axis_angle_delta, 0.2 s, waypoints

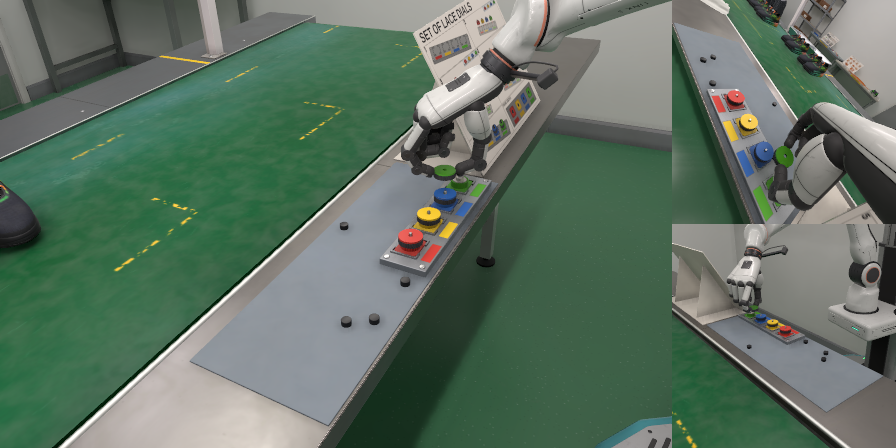R 651 47 50, 2 4 -100, 72 69 4, 19, tips 24 37 154, 24 94 156, 9 61 101, -14 58 90, -30 56 81. Camera 183 839 551, 57 -61 -55, -76 -65 -6

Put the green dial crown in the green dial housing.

position: -0.6 -3.7 -0.5; rotation: -0.12 -0.02 -0.99 5.5; gripper: 1.7; thumb: 0.0 0.1 0.0; index: 0.0 0.0 0.0; middle: 0.0 0.0 0.0; ring: 0.0 0.0 0.0; little: 0.1 0.0 0.0
